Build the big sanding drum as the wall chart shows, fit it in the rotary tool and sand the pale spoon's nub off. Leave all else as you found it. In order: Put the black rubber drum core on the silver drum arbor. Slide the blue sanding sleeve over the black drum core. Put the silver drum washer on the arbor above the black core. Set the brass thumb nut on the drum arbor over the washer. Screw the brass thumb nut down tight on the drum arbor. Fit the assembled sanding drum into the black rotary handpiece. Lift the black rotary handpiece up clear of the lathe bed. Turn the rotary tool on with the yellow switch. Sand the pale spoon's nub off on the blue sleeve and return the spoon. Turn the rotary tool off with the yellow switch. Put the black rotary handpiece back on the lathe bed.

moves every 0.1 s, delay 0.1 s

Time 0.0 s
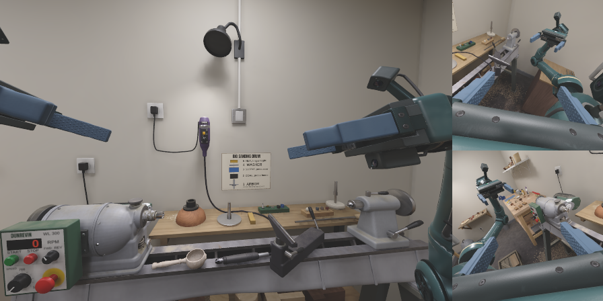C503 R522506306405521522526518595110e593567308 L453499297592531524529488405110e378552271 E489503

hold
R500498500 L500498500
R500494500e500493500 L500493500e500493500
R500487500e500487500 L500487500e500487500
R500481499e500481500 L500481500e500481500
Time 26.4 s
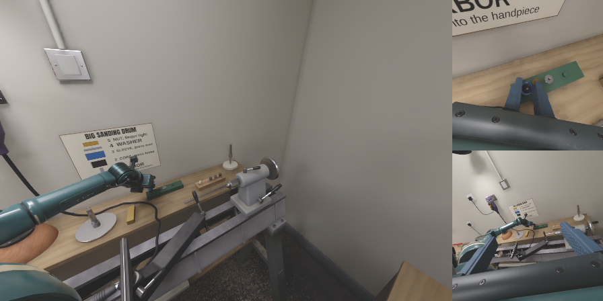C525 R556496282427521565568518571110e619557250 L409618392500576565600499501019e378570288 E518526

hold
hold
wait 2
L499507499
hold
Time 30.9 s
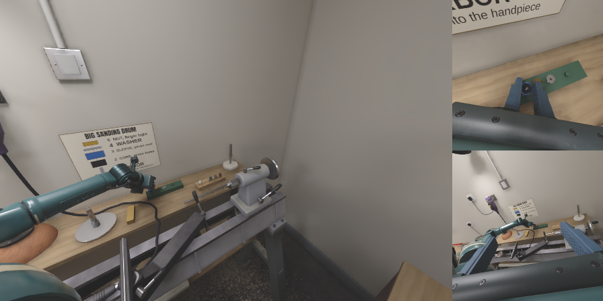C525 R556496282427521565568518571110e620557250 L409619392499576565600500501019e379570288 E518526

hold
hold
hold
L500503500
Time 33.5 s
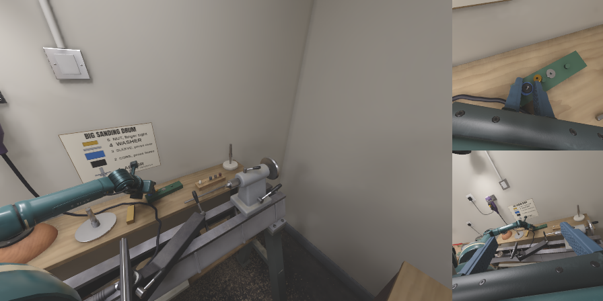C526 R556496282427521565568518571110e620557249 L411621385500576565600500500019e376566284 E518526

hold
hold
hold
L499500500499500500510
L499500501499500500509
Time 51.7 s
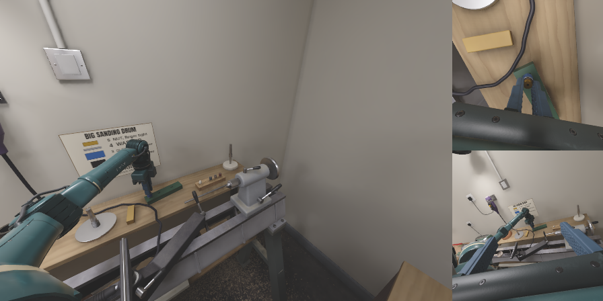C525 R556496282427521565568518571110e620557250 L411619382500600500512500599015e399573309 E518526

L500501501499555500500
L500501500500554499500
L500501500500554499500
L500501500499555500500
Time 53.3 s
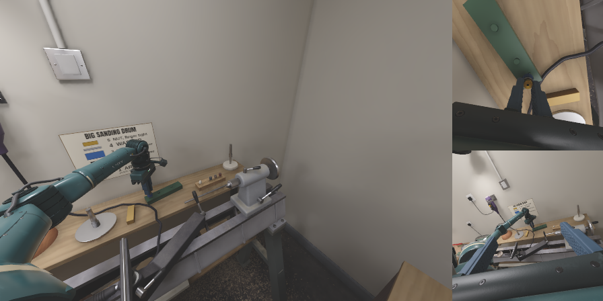C525 R556496282427521565568518571110e620557250 L411619382500600501479501402015e396567309 E518526

L500501500499554500500e501502501
L500501500499554500500
L500501500499555500500
L500501500499555500500
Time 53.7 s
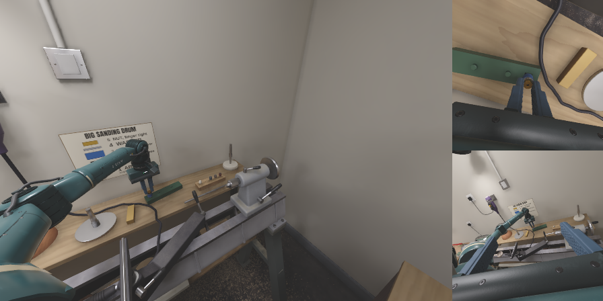C525 R556496282427521565568518571110e620557250 L411619382500600501415500448015e396567309 E518526

L499501500499551500510
L499501500499532500508
hold
hold
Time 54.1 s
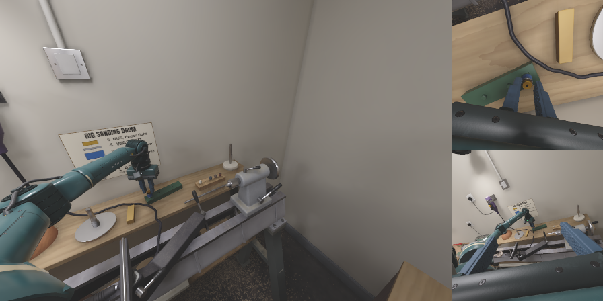C526 R556496282427521565568518571110e620557250 L411619382500600500400500494023e396566309 E518526

L501499500500496501500
L500499500500477501500
L500500500501456500500
L500500500501446500500
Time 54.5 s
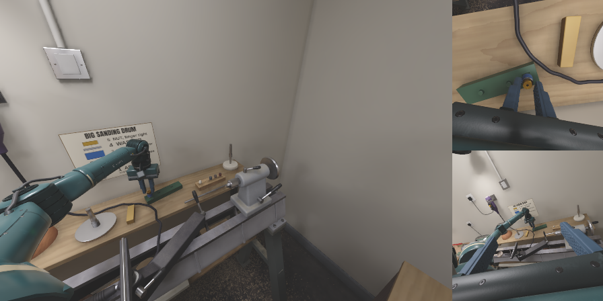C525 R556496282427521565568518571110e620557250 L411619382500600500408500462023e396567309 E518526

L500500500501445500500
L500500500501444500500
L500500500501444500500
L500500500501444500500
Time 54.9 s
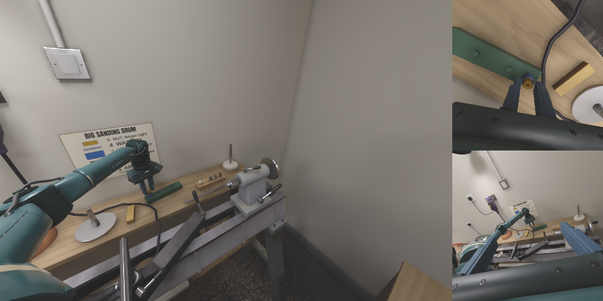C525 R556496282427521565568518571110e620557250 L411619382500600500466500406023e396567309 E518526

L500500500501444501500
L501500500501444501500
L501500500501444500500
L500500500501444500500
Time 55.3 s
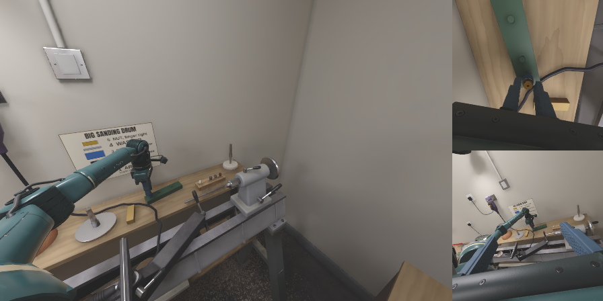C525 R556496282427521565568518571110e620557250 L411619382500600500546500411023e397568309 E518526

L499500500501444500500
L500500500501444500500
L500500500501444501500
L500500500501445501500
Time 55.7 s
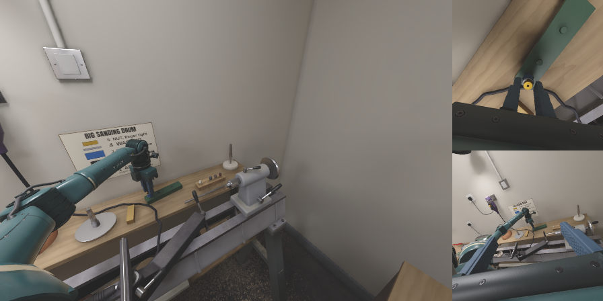C525 R556496282427521565568518571110e620557250 L411619382500600500597500474023e397570309 E518526

L500500500501445500500
L500500500501444500500e503506500
L500500500501444500500
L500500500501444501500
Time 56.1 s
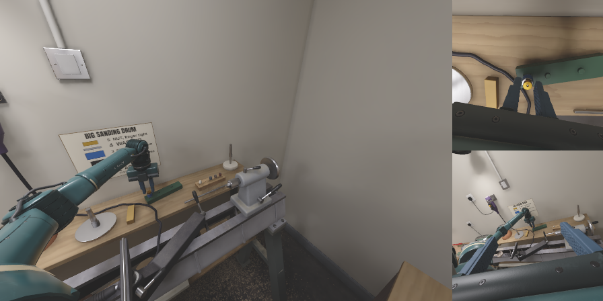C525 R556496282427521565568518571110e620557250 L411619382500600500585500553023e398572309 E518526

L500499500501444501500
L501500500501444500500
L500500500501444500500
L500500500501444500500
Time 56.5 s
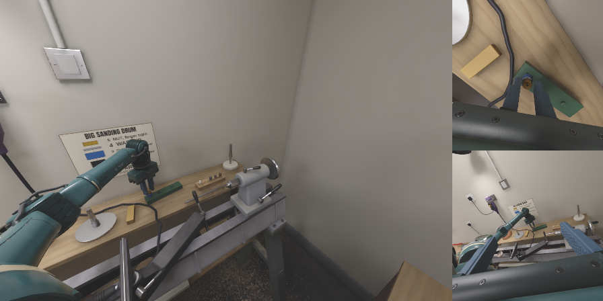C525 R556496282427521565568518571110e620557250 L411619382500600500518500598023e399573309 E518526

L500500500501444500500
L500500500501445500500
L500500500501445500500
L501500500501444500500
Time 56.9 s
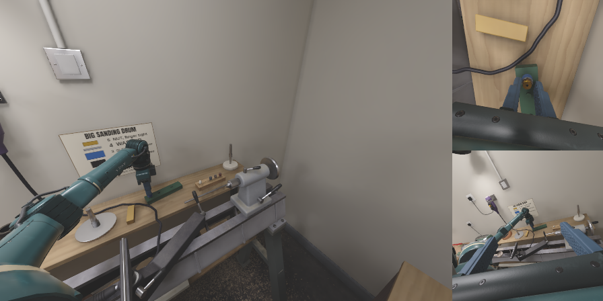C525 R556496282427521565568518571110e620557250 L411619382500600501440499580023e400575309 E518526

L500500500500447500500
L500500500500467500500e505506501
L500500500500488500500
hold
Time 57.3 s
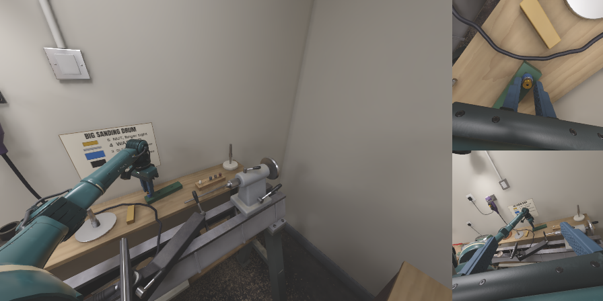C526 R556496282427521565568518571110e620557250 L411619382500600500409500541023e401577309 E518526

L499500500500500500489
L500500500
hold
hold
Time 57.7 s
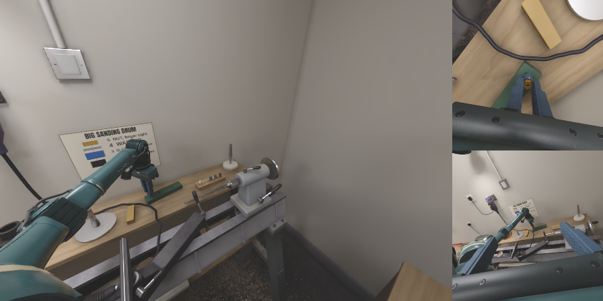C525 R556496282427521565568518571110e620557250 L411619382500600500409500541015e401577309 E518526

hold
L500500500500500500496
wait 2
L500500500500523500500
L500500500499546500500
L500500500499555500500
L500500500499556500500
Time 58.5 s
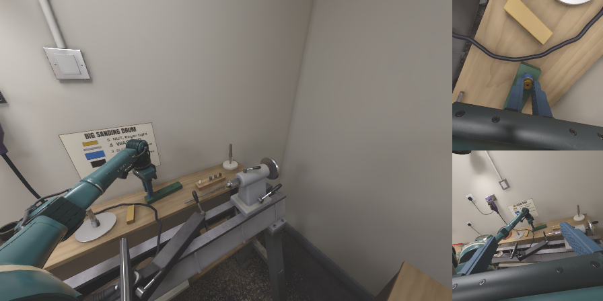C525 R556496282427521565568518571110e620557250 L411619382500600500442500581015e400575309 E518526

L500500500499556500500
L499500500499556500500
L499500500499556500500
L500500500499556500500
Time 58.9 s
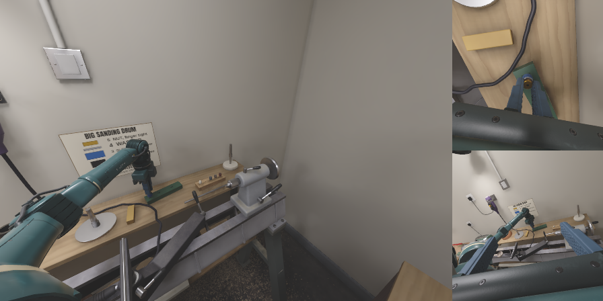C525 R556496282427521565568518571110e620557250 L411619382500600500521500598015e399573309 E518526

L500500500499556500500
L500500500499556500500
L499500499499556500500
L499500500499556500500
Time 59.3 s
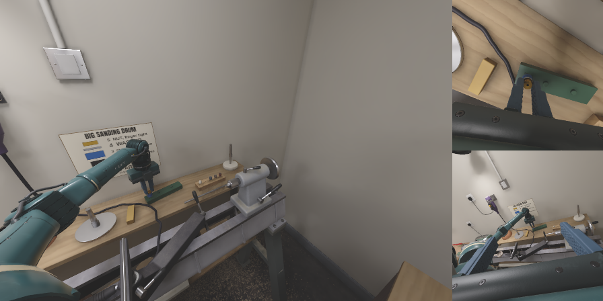C525 R556496282427521565568518571110e620557250 L411619382500600500581500559015e398571309 E518526

L499500500499555500500
L500500500499555500500
L500500500499556500500
L499500500499556500500
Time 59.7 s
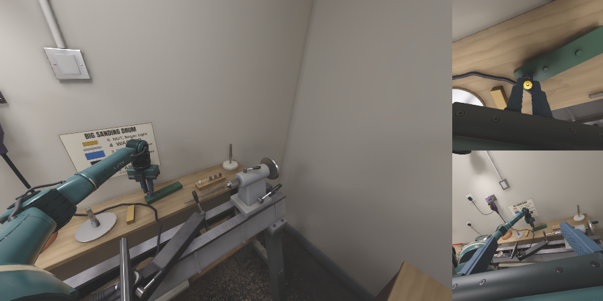C525 R556496282427521565568518571110e620557250 L411619382500600500598500481015e397569309 E518526

L499500500499556500500
L499500500499556500500
L500500500499556500500
L500500500499556500500
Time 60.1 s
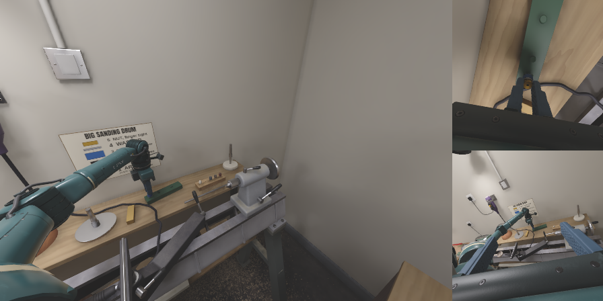C525 R556496282427521565568518571110e620557250 L411619382500600500552500415015e396568309 E518526

L500500500499556500500
L500500500499556500500
L500500500499556500500
L500500500499556500500
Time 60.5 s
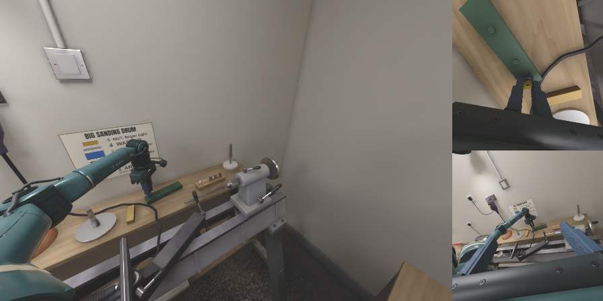C525 R556496282427521565568518571110e620557250 L411619382499600501462500407015e396567309 E518526

L500499500499556500500
L500499500498556500500
L500499500498556500500
L499500500499552500510
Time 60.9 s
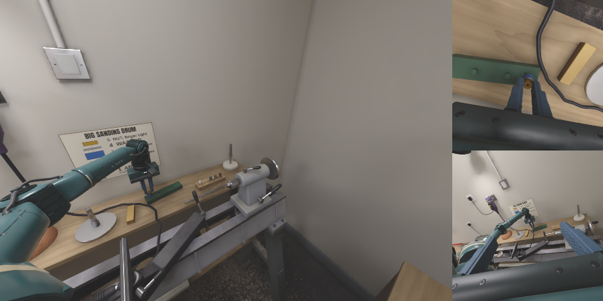C526 R556496282427521565568518571110e620557250 L411619382500600500410500456015e396566309 E518526

L499500500500533500508
L500500500500512500500
hold
L501500500500496500500
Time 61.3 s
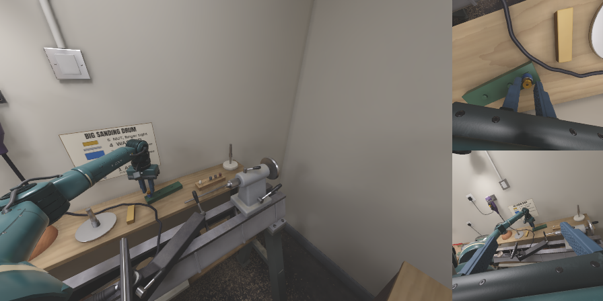C525 R556496282427521565568518571110e620557250 L411619382500600501400500494023e396565309 E518526

L500500500500477500500e502505500
L500500499500456500500
L500500500501446500500
L500500500501444500500
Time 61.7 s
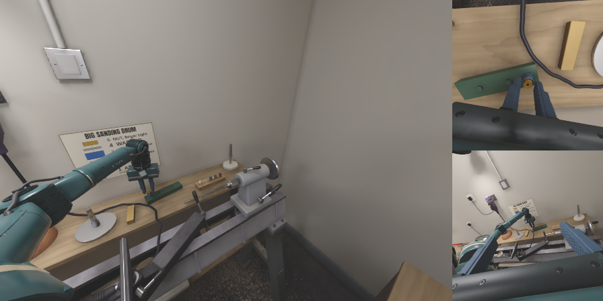C525 R556496282427521565568518571110e620557250 L411619382500600500412500452023e396567309 E518526

L500500500501444500500
L500500500501444501500
L500500500501444501500
L500500500501444500500
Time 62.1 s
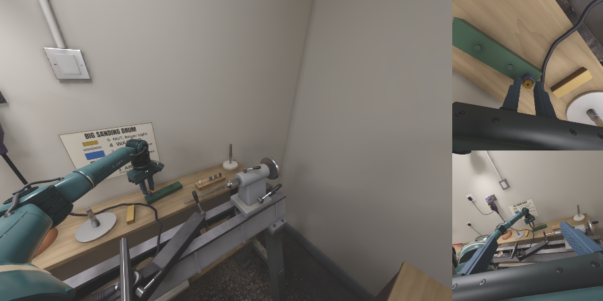C525 R556496282427521565568518571110e620557250 L411619382499600500476500403023e397568309 E518526

L500500500501445500500
L500500500501445500500
L500500500501444500500
L500500500501444500500
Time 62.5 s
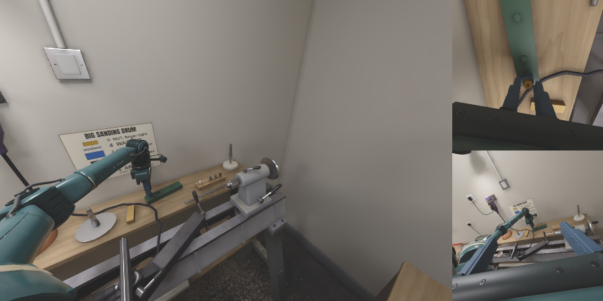C525 R556496282427521565568518571110e620557250 L411619382500600500563500422023e397569309 E518526

L500500500501444501500
L500501500501444501500
L500500500501444500500
L500500500501444500500
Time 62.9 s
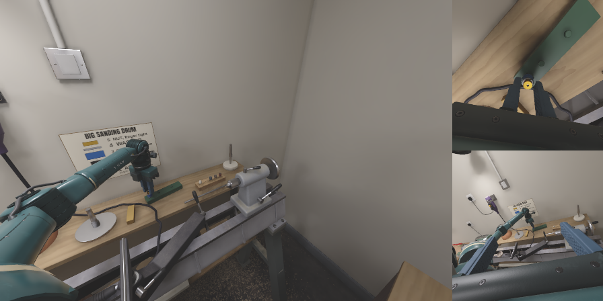C525 R556496282427521565568518571110e620557250 L411619382500600500599500484023e397570309 E518526

L500500500501444500500
L501500500501444500500
L500500500501444501500
L500500500501444501500
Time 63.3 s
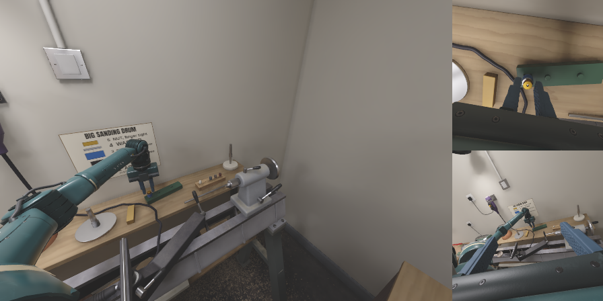C525 R556496282427521565568518571110e620557250 L411619382500600500578500562023e398571309 E518526

L500500500501444500500e504507501
L500500500501445500500
L500501500501445500500
L501500500501444500500
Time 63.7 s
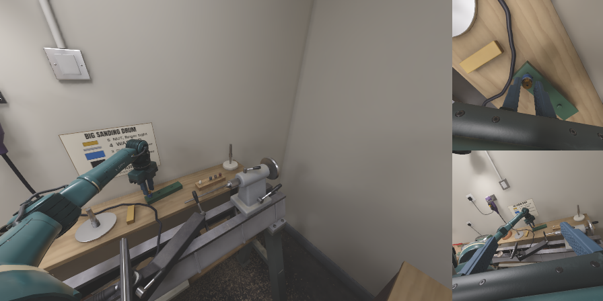C525 R556496282427521565568518571110e620557250 L411619382500600500508500600023e399574309 E518526

L500500500501444500500
L500500500501444500500
L500500500500444500500
L500500500500448500500
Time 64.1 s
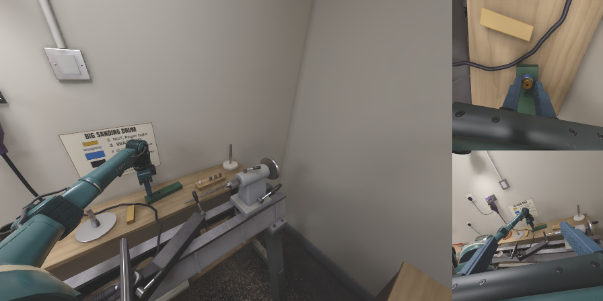C525 R556496282427521565568518571110e620557250 L411619382500600501432499573023e400576309 E518526

L500500500500467501500
hold
L500500500500498500500
L500500500500500500489
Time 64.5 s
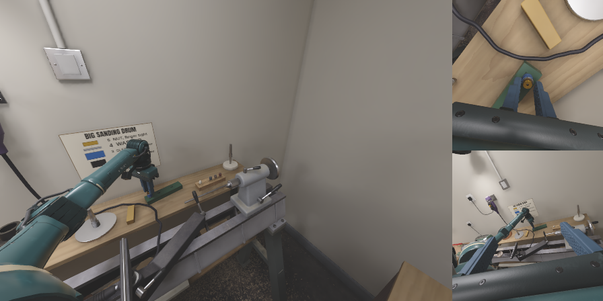C525 R556496282427521565568518571110e620557250 L411619382499600500409499541023e401576309 E518526

hold
hold
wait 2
L500500500500500500496
hold
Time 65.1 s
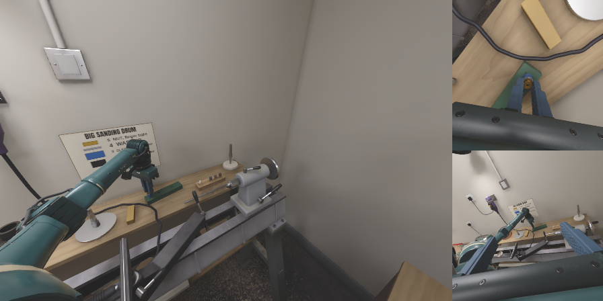C525 R556496282427521565568518571110e620557250 L411619382499600500409499541015e401576309 E518526

hold
L500500500500523499500
L500500500500546499500
L500500500499555500500
L500500500499556500500
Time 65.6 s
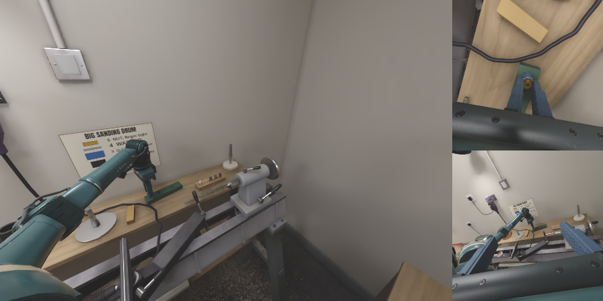C525 R556496282427521565568518571110e620557250 L411619382500600500442500582015e400575309 E518526

L500500500499556500500
L499500500499556500500
L499500500499556500500
L500500500499556500500
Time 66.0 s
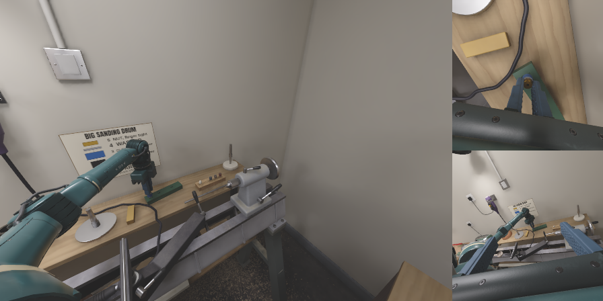C525 R556496282427521565568518571110e620557250 L411619382500600500521500598015e399573309 E518526

L500500500499556500500
L500500500499556500500
L500500500499555499500
L500500500499555499500
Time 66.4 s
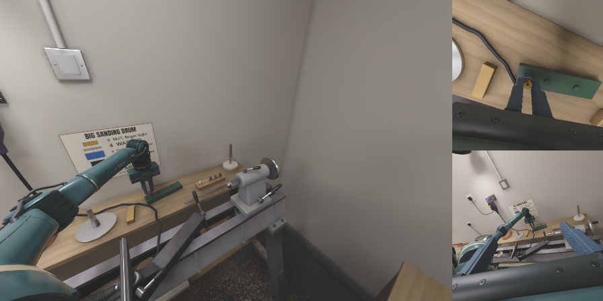C525 R556496282427521565568518571110e620557250 L411619382500600500586500551015e398571309 E518526

L499500500499556500500e499499499
L500500500499556500500
L500500500499556500500
L500500500499556500500
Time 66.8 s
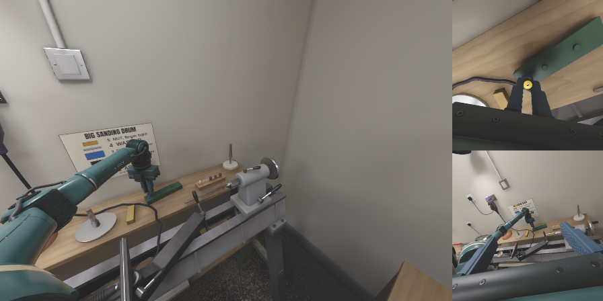C525 R556496282427521565568518571110e620557250 L411619382500600500596500471015e397570309 E518526

L499500500499556500500
L499500500499556500500
L499500500499556500500
L499499500499556500500
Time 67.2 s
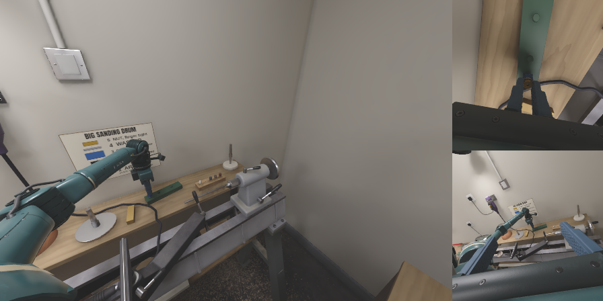C525 R556496282427521565568518571110e620557250 L411619382499600500543500410015e397568309 E518526

L500499500499556500500
L500500501499556499500
L501500500499556499500
L500500500499556500500
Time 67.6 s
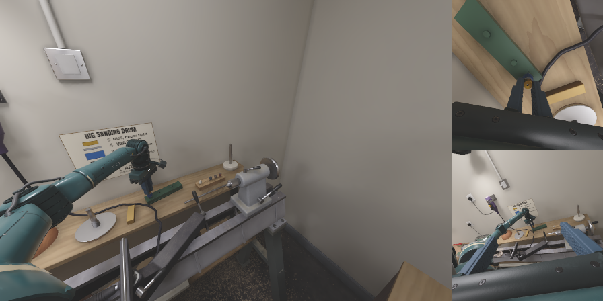C525 R556496282427521565568518571110e620557250 L411619382500600500453500412015e396567309 E518526

L500500500499556500500
L500500500499556500500
L500500500499556500500
L500500500499552500510
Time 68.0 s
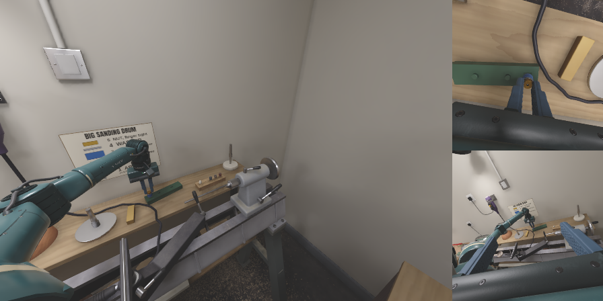C525 R556496282427521565568518571110e620557250 L411619382500600501406500465015e396566309 E518526

L500500500499533500508
hold
hold
L500500500500496500500
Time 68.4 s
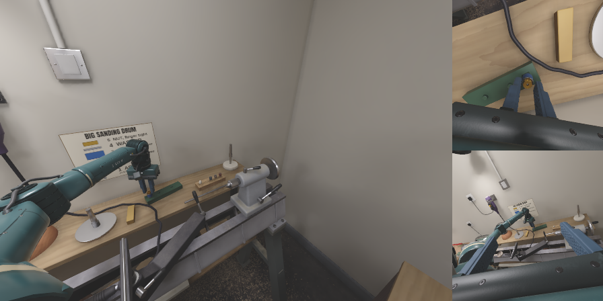C525 R556496282427521565568518571110e620557250 L411619382500600500400500494023e396566309 E518526

L500500500500479500500
L500500500501461500500
L500500500501452500500
L499500500501451500500
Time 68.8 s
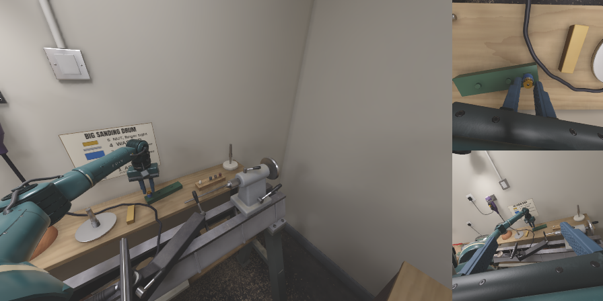C525 R556496282427521565568518571110e620557250 L411619382500600500419500441023e396566309 E518526

L500500500501451500500
L500500500501450500500
L500500500501450500500e502506500
L500500500500451500500
